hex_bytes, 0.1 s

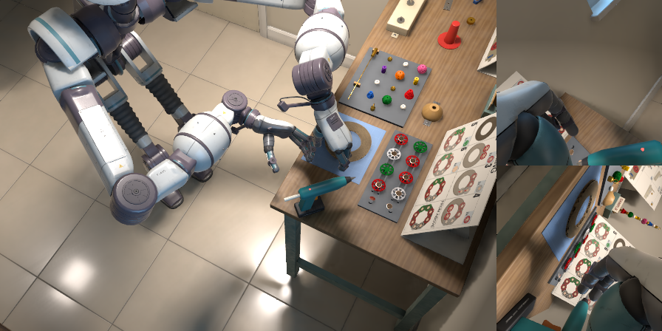R 30 1359 752, 35 20 -92, 92 14 38, 95, tips 22 0 153, 30 115 155, 6 115 154. L 136 1232 695, 0 100 0, -60 0 80, 56, tips 22 -2 154, 22 -103 153, 9 -54 93. Base. Camera 1476, -7 88 48, 100 8 0

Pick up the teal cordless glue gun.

86D8268B784C80B8073EE80080080080080080080080080072277F86C80C80F85697F8057CF7FF80780A7EC800800800800800800
